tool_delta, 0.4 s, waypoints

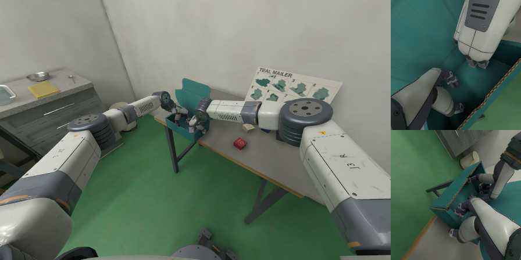R 32 515 531, 41 91 13, -76 25 60, 21, tips 15 28 124, 24 65 125, 6 64 125, -10 40 65, -21 39 59. L -79 524 612, -2 100 -3, -82 -3 -57, 44, tips 14 -17 125, 24 -76 125, 6 -77 125, -10 -40 67, -22 -39 59. Base. Head 6 44. Camera 1343, 0 69 73, 100 0 0

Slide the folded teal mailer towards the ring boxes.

R499500505502500499495t500500500i500495500m500495500r500500501l500500501 L500503520495502500507t500500500i500497500m500487504r500500500l500500500 B500500500 E500500
